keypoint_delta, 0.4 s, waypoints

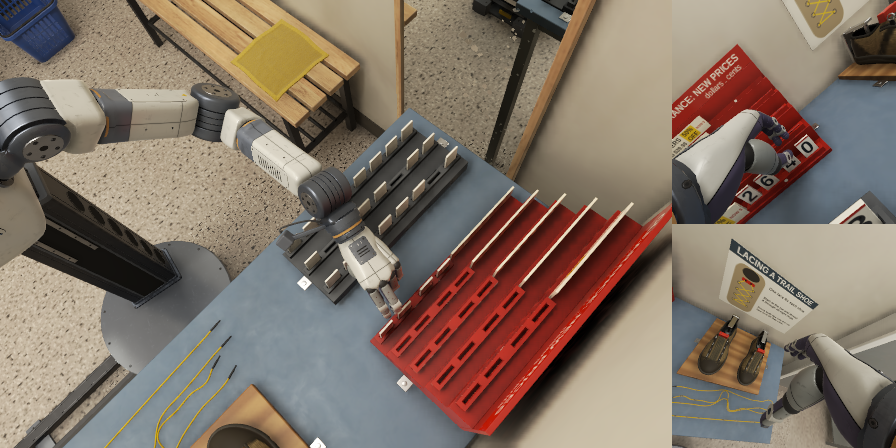R -479 484 -65, 0 100 0, 56 0 -83, 96, tips 15 -12 123, 21 106 124, 4 106 125, -13 107 122, -28 104 102. L -36 897 204, 22 91 -35, -50 42 76, 18, tips 16 -44 123, 22 -79 127, 4 -75 125, -9 -33 67, -20 -33 62. Base. Camera 990, -12 92 36, 99 13 0

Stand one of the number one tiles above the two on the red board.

R500500501500500499500499499 L522478642502502504509498499t500500500i500501500m500500500r500500500l501499500 B500500500
